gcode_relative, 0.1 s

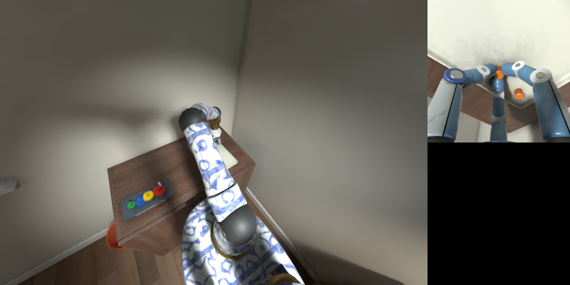R 559 -224 17, 0 0 -100, 97 25 0, 10, tips 0 -12 145, 12 7 145, -12 6 145. Base. Camera 7 111 755, 57 -34 -75, -51 -86 0

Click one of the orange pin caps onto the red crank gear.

G91 G1 X0.0 Y0.0 Z0.0 A0.0 B0.0 C0.0 S7.6
M100 (thumb) 0.0 1.4 -1.4
M100 (index) -2.1 -0.7 -1.9
M100 (middle) 1.8 -0.8 -1.9
